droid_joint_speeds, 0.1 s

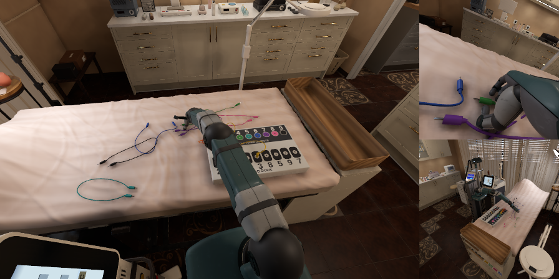R joints -7 80 43 15 31, 846 130 -3, 10 32 -94, 96 -29 0, 17, tips 17 24 106, 17 68 108, 7 44 70. Torso joints 620. Base. Head -12 49. Camera 16 156 798, 64 -14 -75, -21 -98 0

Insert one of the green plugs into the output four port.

[0.00, 0.00, 0.00, 0.00, 0.00, 0.86, 0.000, 0.000, 0.000, 0.000, 0.000, 0.000, 0.000, 0.000, 0.000, 0.000, 0.000, 0.000, 0.00, 0.00, 0.00]
